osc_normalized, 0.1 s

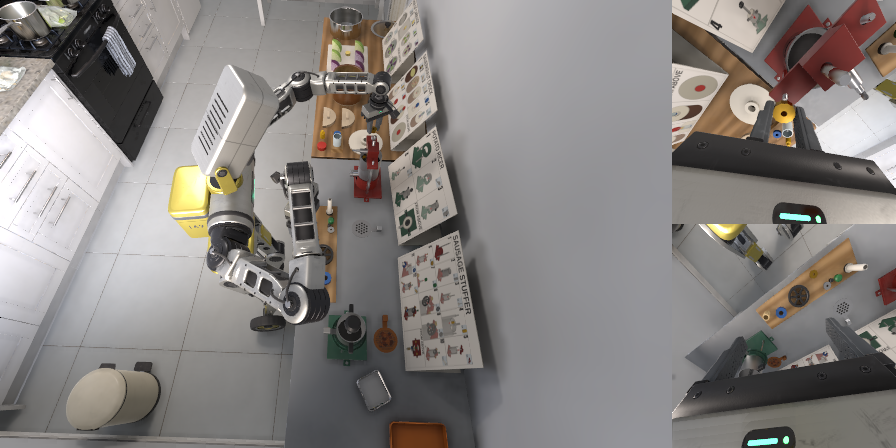R 260 -120 380, 0 1 -100, 50 87 1, 110. L 562 338 268, 0 1 -100, -93 -38 0, 28. Base. Camera 278 -566 1161, 8 47 -88, 99 -11 3

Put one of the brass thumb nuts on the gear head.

[0.000, 0.000, 0.000, 0.000, 0.000, 0.000, -1.00, -0.001, -0.004, -0.010, 0.000, 0.000, 0.000, 1.00, 0.000, 0.000, 0.000]
